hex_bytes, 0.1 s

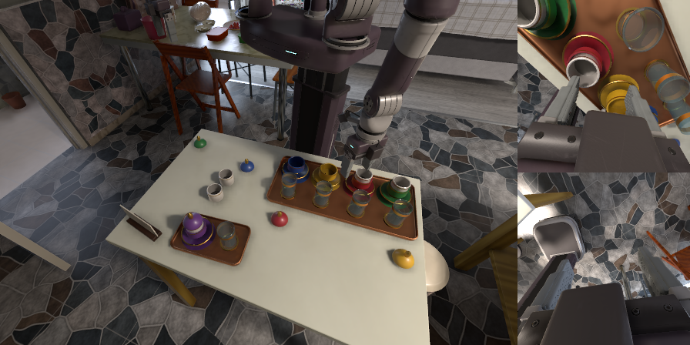R -381 333 1054, 0 100 0, -69 0 72, 94. L 269 530 485, 0 100 1, -93 0 -37, 66. Base. Camera 1433, -3 74 67, 100 4 0

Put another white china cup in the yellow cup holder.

8068038038008008000007B49227FB80B8068AD4AF800800800
